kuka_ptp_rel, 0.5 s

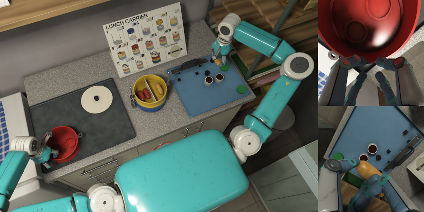R joints 118 83 -106 96 116 -89 39, 443 -391 238, 0 0 -100, 99 -14 0, 65, tips 0 -35 123, -17 0 78, 0 43 124, 11 0 102. L joints 113 108 -124 119 -80 70 -64, 333 479 83, 1 -2 -100, 2 -100 2, 27, tips 0 20 123, 20 0 123, 0 -21 123, -21 0 123. Torso joints 467. Base. Camera -93 126 1156, 40 -17 -90, -38 -93 0

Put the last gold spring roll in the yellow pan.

R: PTP_REL {A1 1.04, A2 -14.65, A3 3.39, A4 0.10, A5 3.71, A6 3.71, A7 10.12}
R: GRIP(49.8)
L: PTP_REL {A1 -0.14, A2 -0.04, A3 -0.13, A4 0.02, A5 -0.10, A6 -0.26, A7 0.01}
SET_torso({t1 1.3})
